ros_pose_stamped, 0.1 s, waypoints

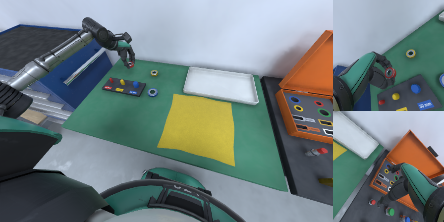R 421 -426 184, 0 0 -100, 100 0 0, 96, tips 15 -12 123, 24 105 124, 6 106 125, -10 40 66, -21 39 60. L 600 370 118, 1 0 -100, -100 -3 -1, 31, tips 15 -22 124, 24 -68 126, 6 -68 125, -10 -41 56, -22 -41 51. Base. Head 16 49. Camera 135 21 467, 52 18 -83, 27 -96 -4
right_pose: {position: {x: 0.4212, y: -0.4260, z: 0.1836}, orientation: {x: -0.707, y: -0.707, z: 0.000, w: 0.001}}
right_gripper: {position: 0.0960}
right_thumb: {thumb_x: 0.0151, thumb_y: -0.0123, thumb_z: 0.1230}
right_index: {index_x: 0.0239, index_y: 0.1054, index_z: 0.1244}
right_middle: {middle_x: 0.0061, middle_y: 0.1063, middle_z: 0.1253}
right_ring: {ring_x: -0.0102, ring_y: 0.0403, ring_z: 0.0663}
right_little: {little_x: -0.0211, little_y: 0.0388, little_z: 0.0601}
left_pose: {position: {x: 0.5997, y: 0.3702, z: 0.1177}, orientation: {x: -0.719, y: 0.695, z: -0.005, w: 0.003}}
left_gripper: {position: 0.0306}
left_thumb: {thumb_x: 0.0151, thumb_y: -0.0223, thumb_z: 0.1242}
left_index: {index_x: 0.0236, index_y: -0.0677, index_z: 0.1255}
left_middle: {middle_x: 0.0060, middle_y: -0.0681, middle_z: 0.1253}
left_ring: {ring_x: -0.0097, ring_y: -0.0415, ring_z: 0.0565}
left_little: {little_x: -0.0218, little_y: -0.0413, little_z: 0.0512}
base: {forward: 0.0000, left: 0.0000, turn_left: 0.000}
head: {pan: 0.278, tilt: 0.848}

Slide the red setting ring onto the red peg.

right_pose: {position: {x: 0.4210, y: -0.4261, z: 0.1836}, orientation: {x: -0.707, y: -0.707, z: 0.000, w: 0.000}}
right_thumb: {thumb_x: 0.0149, thumb_y: -0.0120, thumb_z: 0.1231}
right_index: {index_x: 0.0226, index_y: 0.1056, index_z: 0.1242}
right_middle: {middle_x: 0.0054, middle_y: 0.1063, middle_z: 0.1253}
right_ring: {ring_x: -0.0104, ring_y: 0.0407, ring_z: 0.0665}
right_little: {little_x: -0.0208, little_y: 0.0388, little_z: 0.0600}
left_pose: {position: {x: 0.5673, y: 0.4378, z: 0.1178}, orientation: {x: -0.727, y: 0.686, z: -0.004, w: 0.002}}
left_gripper: {position: 0.0167}
left_thumb: {thumb_x: 0.0169, thumb_y: -0.0433, thumb_z: 0.1191}
left_index: {index_x: 0.0226, index_y: -0.0575, index_z: 0.1232}
left_middle: {middle_x: 0.0058, middle_y: -0.0582, middle_z: 0.1218}
left_ring: {ring_x: -0.0102, ring_y: -0.0424, ring_z: 0.0560}
left_little: {little_x: -0.0214, little_y: -0.0408, little_z: 0.0516}
base: {forward: 0.0003, left: -0.0007, turn_left: 0.000}
head: {pan: 0.276, tilt: 0.848}
